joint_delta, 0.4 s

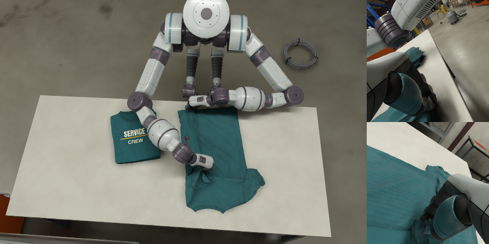R joints 111 22 -62 73 91 -77 -36, 863 38 873, 0 0 -100, 13 99 0, 0, tips 20 47 154, 29 64 155, 7 61 154. L joints 95 46 -67 137 77 -53 -2, 481 -59 834, 2 -26 -97, -7 96 -26, 0, tips 19 -49 154, 31 -63 155, 6 -63 154. Torso joints 277. Base. Camera 1399 15 2638, -41 -6 -91, -8 100 -3

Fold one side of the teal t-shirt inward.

R485487489530479521536500t505534485i499476489m500491495 Lt506466485i497523489m501509495 B500500500
